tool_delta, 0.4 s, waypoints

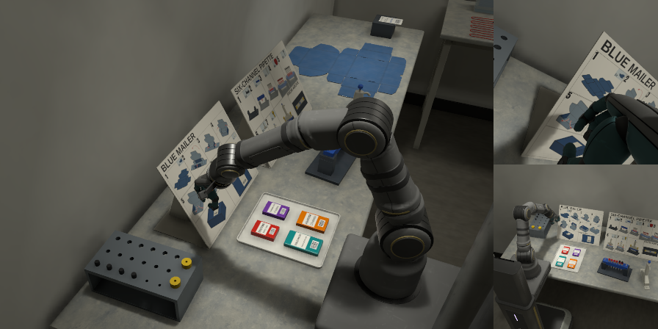R -88 824 849, 6 100 -7, -60 9 79, 10, tips 14 23 90, 15 56 92, 5 37 62. Base. Camera 991, 1 63 78, 100 -2 0

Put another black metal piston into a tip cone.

R662480528492500505499t500500500i500500500m500500500 B500500500
